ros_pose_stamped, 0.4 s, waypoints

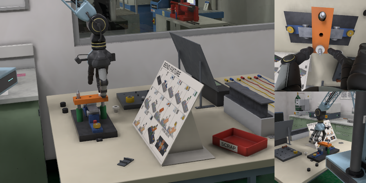R 625 26 150, 0 0 -100, -36 93 0, 47, tips 0 -35 176, 30 122 159, 0 35 178, -30 122 160. Base. Camera 1009 -1709 642, -13 95 -27, 99 12 -4
pose: {position: {x: 0.6250, y: 0.0259, z: 0.1496}, orientation: {x: -0.185, y: 0.983, z: -0.001, w: 0.001}}
gripper: {position: 0.0465}
thumb: {thumb_x: 0.0000, thumb_y: -0.0348, thumb_z: 0.1759}
index: {index_x: 0.0303, index_y: 0.1221, index_z: 0.1593}
middle: {middle_x: 0.0000, middle_y: 0.0351, middle_z: 0.1778}
ring: {ring_x: -0.0303, ring_y: 0.1217, ring_z: 0.1595}
base: {forward: 0.0000, left: 0.0000, turn_left: 0.000}

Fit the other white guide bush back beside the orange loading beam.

pose: {position: {x: 0.6257, y: 0.0292, z: 0.1818}, orientation: {x: -0.185, y: 0.983, z: -0.001, w: 0.001}}
gripper: {position: 0.0421}
thumb: {thumb_x: 0.0000, thumb_y: -0.0328, thumb_z: 0.1759}
index: {index_x: 0.0303, index_y: 0.1243, index_z: 0.1568}
middle: {middle_x: 0.0000, middle_y: 0.0325, middle_z: 0.1778}
ring: {ring_x: -0.0303, ring_y: 0.1245, ring_z: 0.1572}
